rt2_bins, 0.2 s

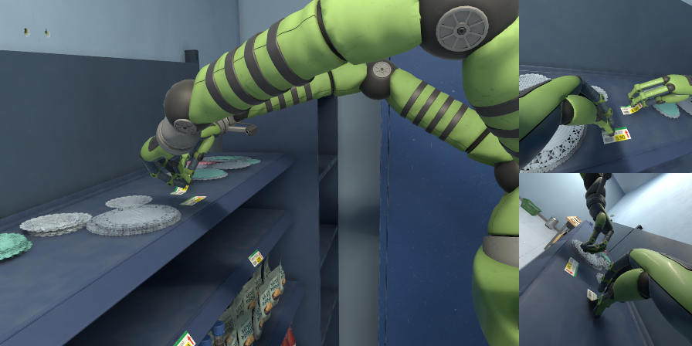R 804 18 1180, 29 43 -85, 6 88 47, 25, tips 15 21 147, 23 61 144, 6 61 144. L 738 143 1204, 1 -70 -71, -100 0 -1, 0, tips 15 -35 146, 23 -45 144, 6 -45 144. Camera 333 903 1382, 31 -93 -20, -95 -30 -4

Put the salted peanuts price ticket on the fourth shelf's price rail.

0 128 128 129 127 127 131 201 128 128 128 128 128 128 128 128 128 128 128 128 128 128 128 255 128 128 128 128 128 128 128 128 128
